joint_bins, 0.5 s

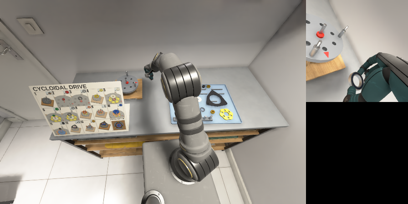R joints -26 31 -23 95 51 27 -55, 579 120 126, 0 1 -100, 91 42 0, 17, tips 14 19 91, 14 59 91, 6 38 53. Torso joints 530. Base. Head -6 57. Camera 10 152 690, 55 -6 -83, -10 -99 0

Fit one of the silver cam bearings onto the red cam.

90 155 117 81 113 144 168 5 128 128 128 128 128 128 128 128 128 128 128 128 128 128 128
